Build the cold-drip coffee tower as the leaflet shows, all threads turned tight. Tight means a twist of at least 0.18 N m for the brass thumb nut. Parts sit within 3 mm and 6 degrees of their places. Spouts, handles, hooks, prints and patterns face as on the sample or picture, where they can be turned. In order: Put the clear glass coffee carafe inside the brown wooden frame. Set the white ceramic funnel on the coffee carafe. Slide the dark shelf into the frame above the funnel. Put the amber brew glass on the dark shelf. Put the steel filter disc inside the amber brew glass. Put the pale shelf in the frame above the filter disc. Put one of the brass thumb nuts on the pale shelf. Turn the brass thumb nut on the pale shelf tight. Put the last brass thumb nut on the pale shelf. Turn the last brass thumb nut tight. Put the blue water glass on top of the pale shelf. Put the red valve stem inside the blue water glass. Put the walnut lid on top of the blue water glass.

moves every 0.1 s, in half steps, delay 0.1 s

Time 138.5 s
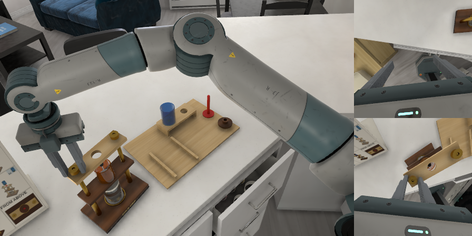C544 R425644351500600500591500542034e508571372 L408642271500600500553500585128e419582186

R504498500498346500500
R504498500500346500500
R504498502500346500500
R504500502500346500500
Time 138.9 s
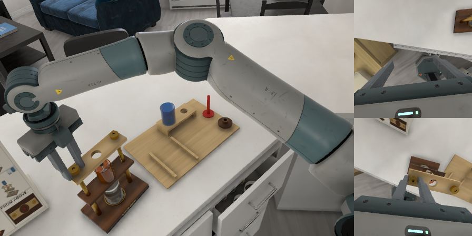C544 R425644351500600500532500595034e508575374 L408642270500600500553500585128e419582186

R504498500500346500500e492524502
R504498500498346500500
R504498500500346500500
R504498500500346500500
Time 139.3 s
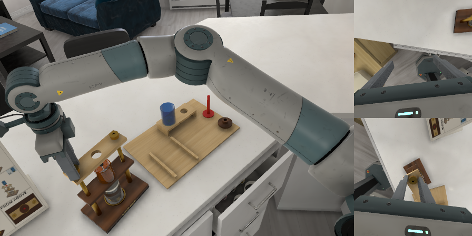C544 R425644351500600500452500588034e508578375 L408642270500600500553500585128e419582186

R504498500500346500500
R504498500500346500500
R504500500500346500500
R504498502500346500500e490516498
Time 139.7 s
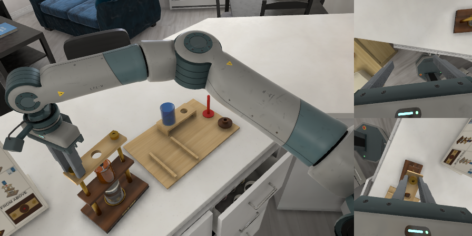C544 R425644351500600500406500535034e507581375 L408642270500600500553500585128e419582186

R504498500500346500500
R504498500500346500500
R504498500500346500500
R504498500500346500500
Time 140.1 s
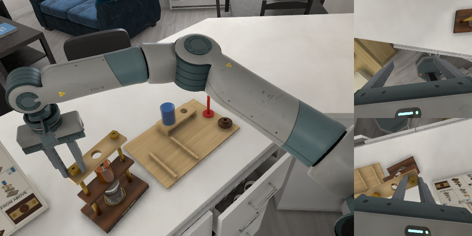C544 R425644351500600500410500456034e507583376 L408642270500600500553500585128e419582186

R504498502500346500500
R502498502500346500500
R504500500500352500500
R504498500500390500500
